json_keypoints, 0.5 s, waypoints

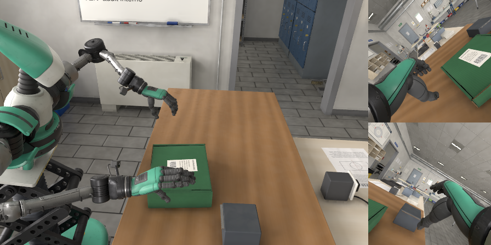R 591 -344 994, 81 7 -58, 58 -5 81, 96, tips 15 -12 123, 21 106 124, 4 106 126, -13 107 122, -28 104 102. L 555 113 996, 33 -9 -94, -90 26 -35, 65, tips 15 -7 124, 21 -87 125, 4 -87 126, -12 -87 122, -28 -89 109. Base. Camera 561 -1020 1597, 6 87 -49, 100 -6 1
{"right": {"points": [493.5, -352.9, 1063.5, 556.8, -341.6, 946.7, 624.7, -347.0, 1040.7], "thumb": [14.9, -12.4, 122.9], "index": [21.1, 105.9, 124.1], "middle": [4.0, 106.5, 125.7], "ring": [-12.7, 106.8, 121.8], "little": [-28.2, 104.5, 102.2]}, "left": {"points": [514.7, 124.3, 1108.2, 516.8, 124.3, 981.0, 593.0, 102.0, 1010.4], "thumb": [14.5, -7.0, 124.4], "index": [21.3, -86.8, 125.3], "middle": [3.6, -86.5, 125.6], "ring": [-12.2, -86.8, 121.6], "little": [-27.8, -89.4, 109.0]}, "base": [0.0, 0.0, 0.000]}

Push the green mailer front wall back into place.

{"right": {"points": [493.3, -352.8, 1064.0, 556.6, -341.5, 947.2, 624.5, -346.9, 1041.1], "thumb": [14.9, -12.4, 123.1], "index": [21.0, 105.2, 124.5], "middle": [4.1, 106.7, 125.7], "ring": [-12.6, 106.7, 121.9], "little": [-27.6, 104.8, 102.2]}, "left": {"points": [558.1, 179.9, 1128.3, 553.9, 181.1, 998.7, 643.2, 160.0, 1032.6], "thumb": [15.0, 1.2, 124.5], "index": [21.3, -95.2, 125.4], "middle": [3.5, -95.3, 125.6], "ring": [-12.3, -95.8, 121.7], "little": [-27.5, -96.5, 106.4]}, "base": [0.7, 0.0, 0.000]}
